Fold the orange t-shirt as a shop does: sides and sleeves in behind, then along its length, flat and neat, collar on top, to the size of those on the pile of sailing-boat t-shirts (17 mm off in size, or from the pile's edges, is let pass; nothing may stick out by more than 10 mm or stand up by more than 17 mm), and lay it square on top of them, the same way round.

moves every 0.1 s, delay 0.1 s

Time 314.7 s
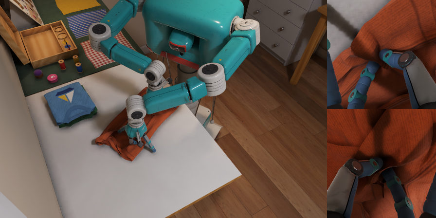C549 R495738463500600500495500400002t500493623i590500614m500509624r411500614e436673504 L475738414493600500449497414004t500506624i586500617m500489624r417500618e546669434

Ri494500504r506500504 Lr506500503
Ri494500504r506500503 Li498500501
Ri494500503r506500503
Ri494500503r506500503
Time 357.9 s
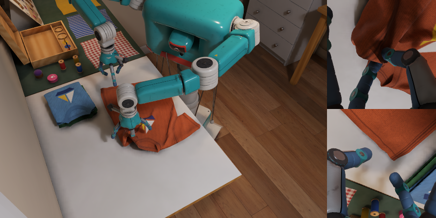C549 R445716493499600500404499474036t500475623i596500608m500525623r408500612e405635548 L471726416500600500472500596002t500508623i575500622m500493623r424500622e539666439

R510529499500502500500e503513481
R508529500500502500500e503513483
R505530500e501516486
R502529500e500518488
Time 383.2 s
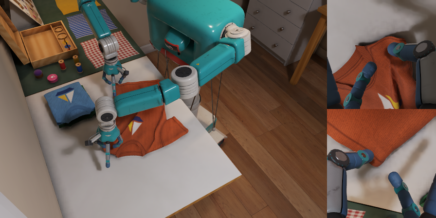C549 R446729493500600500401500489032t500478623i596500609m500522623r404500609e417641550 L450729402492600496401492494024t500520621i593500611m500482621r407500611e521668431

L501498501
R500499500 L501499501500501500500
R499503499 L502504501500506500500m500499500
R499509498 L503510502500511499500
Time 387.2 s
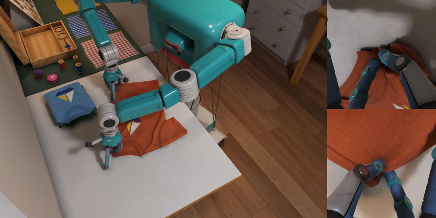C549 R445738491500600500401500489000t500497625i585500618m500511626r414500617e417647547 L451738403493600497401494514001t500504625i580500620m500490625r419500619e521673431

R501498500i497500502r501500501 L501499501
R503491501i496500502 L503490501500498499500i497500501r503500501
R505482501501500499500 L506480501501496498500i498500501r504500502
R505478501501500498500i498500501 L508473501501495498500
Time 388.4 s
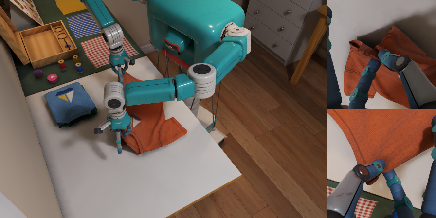C549 R456714493507600504401508489000t500497625i576500622m500511626r419500620e419634551 L463712405499600500400499497000t500504625i576500622m500490625r425500622e534657420

R500499500
hold
L500498501
hold
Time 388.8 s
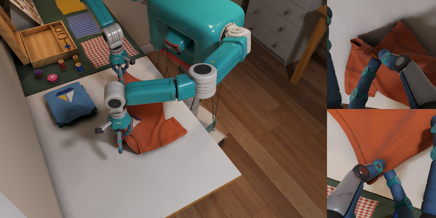C549 R457714493508600504401509489000t500497625i575500622m500511626r419500620e419634551 L464712405500600501400500497000t500504625i576500622m500490625r425500622e534656420

hold
hold
hold
hold
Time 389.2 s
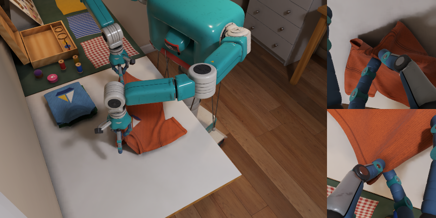C549 R456714493508600504401509489000t500497625i575500622m500511626r419500620e419634551 L463712405500600501400500497000t500504625i576500622m500490625r425500622e534657420

hold
hold
hold
hold
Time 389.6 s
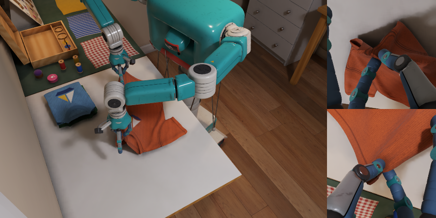C549 R456714493508600504401509489000t500497625i575500622m500511626r419500620e419634551 L463712405500600501400500497000t500504625i576500622m500490625r425500622e534657420

hold
hold
R505488507499500499500 L508488505500499499500
R509478513499499498500 L516477509500498497500
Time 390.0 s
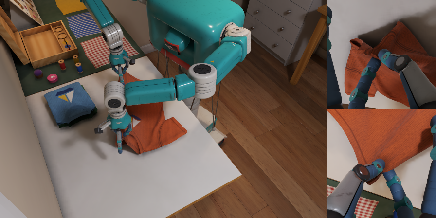C549 R456714493508600504401509489000t500497625i575500622m500511626r419500620e419634551 L463712405500600501400500497000t500504625i576500622m500490625r425500622e534657420

R512473516499498498500 L520472510500498497500
R512474516499498498500 L519474510500499497500
R510474514499499497500 L518474510500499497500
R512474515499499497500e501486516 L520474511500498497500
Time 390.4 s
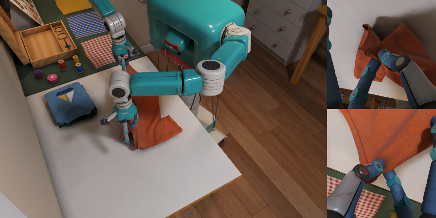C549 R461704499511599503401511487000t500497625i575500622m500511626r419500620e419629558 L471702409503600501400503495000t500504625i576500622m500490625r425500622e540650418

R520476517e505484511 L525475512500499497500
R528479517e508483506 L531478514
R531480517 L534479514501500498500e529483494
R531480517 L533479515e529485495
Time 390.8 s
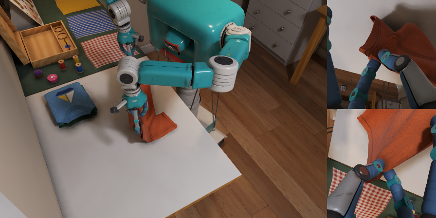C549 R467695505513599502402514486000t500497625i575500622m500511626r419500620e421622563 L479694413507600501400507493000t500504625i576500622m500490625r425500622e549644415

R531479517 L533479515500500498500e528488496
R530481517 L533481514500500498500e527490497
R528487514500500500500 L531487512e527493497
R525494511500500501500 L529494510e526496497
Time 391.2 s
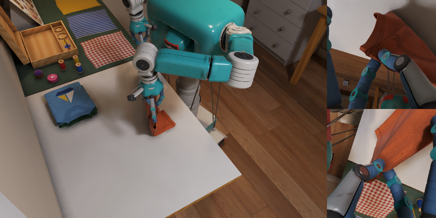C549 R482686513513599502402513486000t500497625i575500622m500511626r419500620e426615563 L496684420509600501401509493000t500504625i576500622m500490625r425500622e562638413

R524498509500500502500 L529497508
R521500508500500502500 L525499507
R507510504500500500500 L508510504
R493521500500500498500 L490523500
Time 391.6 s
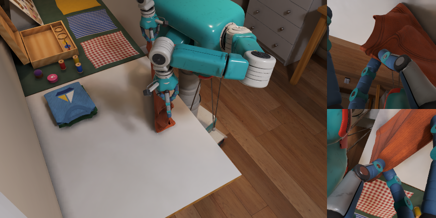C549 R492685517511599502402511486000t500497625i575500622m500511626r419500620e432610560 L508683424510600502401510493000t500504625i576500622m500490625r425500622e573637412

R484528498 L480530498
R485526498500500498500 L481528498
R493515500 L490516499
hold
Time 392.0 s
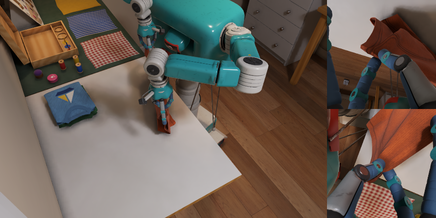C549 R487696516513599502402514486000t500497625i575500622m500511626r419500620e427616558 L501695423510599502401510493000t500504625i576500622m500490625r425500622e567642411

hold
hold
hold
L500498501
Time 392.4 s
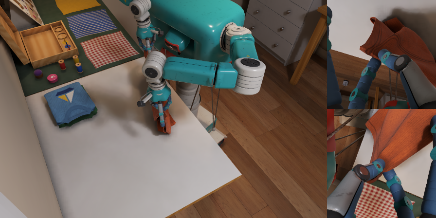C549 R487697517514599502402514486000t500497625i575500622m500511626r419500620e427617558 L501696423510599502401510493000t500504625i576500622m500490625r425500622e566642411

hold
hold
hold
hold
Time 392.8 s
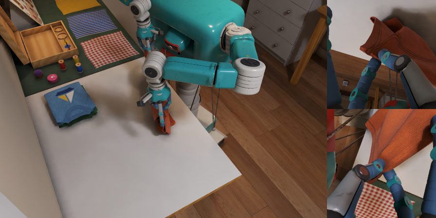C549 R487697517514599502402514486000t500497625i575500622m500511626r419500620e427617558 L501696423510599502401510493000t500504625i576500622m500490625r425500622e566642411

hold
hold
hold
hold
hold
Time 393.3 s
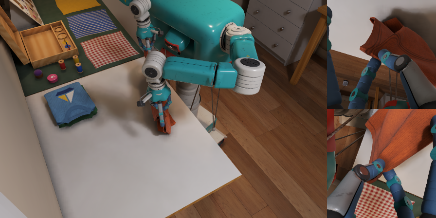C549 R487697516514599502402514486000t500497625i575500622m500511626r419500620e427617558 L500696423510599502401510493000t500504625i576500622m500490625r425500622e566642411

hold
R492482499500500501500 L492483499500500503500
R483466498500500502500 L484467498499500506500
R480459499499500502500 L481460499499500507500
R480461499500500502500 L480462499499500507500
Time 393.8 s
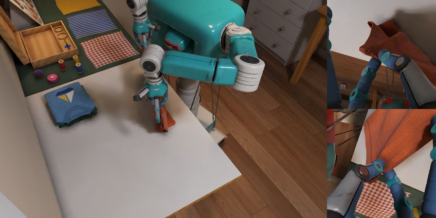C549 R482688516512599502402512486000t500497625i575500622m500511626r419500620e426615563 L496687423504600501400504493000t500504625i576500622m500490625r425500622e565640412

R477465497500500503500e499494521 L477466497499500507500
R473470496e499496519 L473470496499500507500e483488509
R471472497500500502500 L471472496499500506500
R470472497500500503500 L471472497499500507500
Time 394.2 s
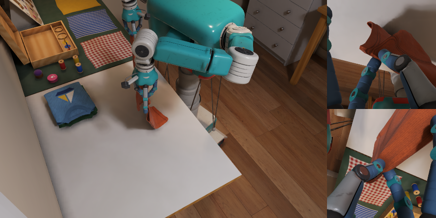C549 R473675514509600501401509486000t500497625i575500622m500511626r419500620e425613573 L486675421495600500400495493000t500504625i576500622m500490625r425500622e559635415

R470472496500500503500 L471472497499500507500
R471473496500500503500 L471473496498500507500
R469477496499500503500 L468477496498500507500
R466482496499500504500 L467482496499500507500
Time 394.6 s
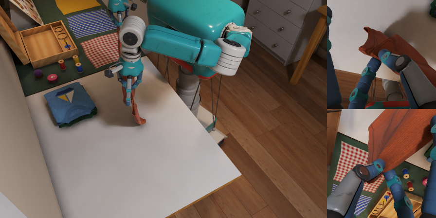C549 R458662512505600501401505486000t500497625i575500622m500511626r419500620e424613578 L471662419484599498401484494000t500504625i576500622m500490625r425500622e549631420

R465483495500500504500 L465483496499500507500
R465484495500500504500 L465484496499500506500
R466484496499500504500 L465483496499500506500
R468485497499500504500 L468485496499500506500
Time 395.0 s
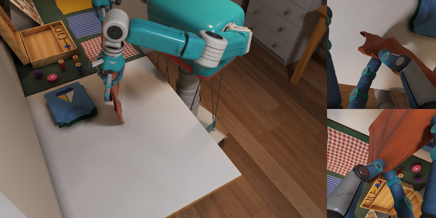C549 R442656510500600500401500486000t500497625i575500622m500511626r419500620e423614579 L456655417475597497403475494000t500504625i576500622m500490625r425500622e537630428

R480489498e502498500 L481490498
L494495499
R502498500500500501500
hold
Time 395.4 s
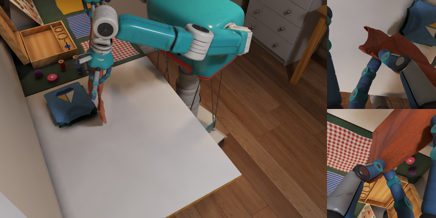C549 R434652509497600500401497486000t500497625i575500622m500511626r418500620e423614580 L448652416471596497404471494000t500504625i576500622m500490625r425500622e528629436

hold
hold
hold
hold
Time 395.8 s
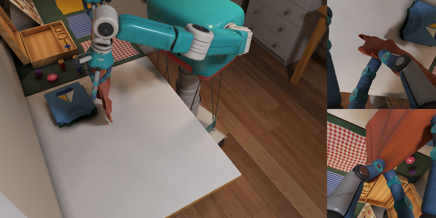C549 R435652509497600500401497486000t500497625i575500622m500511626r418500620e423614580 L448652416471596496405471494000t500504625i576500622m500490625r425500622e528629436

hold
hold
hold
hold
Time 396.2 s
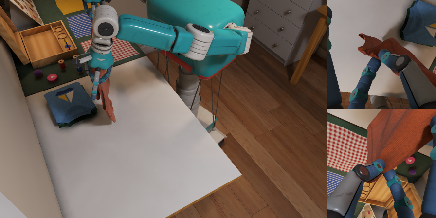C549 R435652509497600500401497486000t500497625i575500622m500511626r418500620e423614580 L448652416471596496405471494000t500504625i576500622m500490625r425500622e528629436

hold
hold
hold
hold
